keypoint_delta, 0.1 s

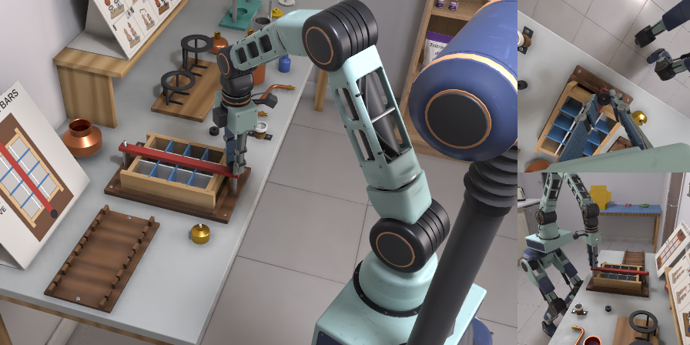R -5 936 1080, 1 100 0, 51 0 -86, 27. Base. Camera 1807, 4 67 74, 100 -6 0

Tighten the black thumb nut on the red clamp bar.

R500500499523500482477500522 B500500500
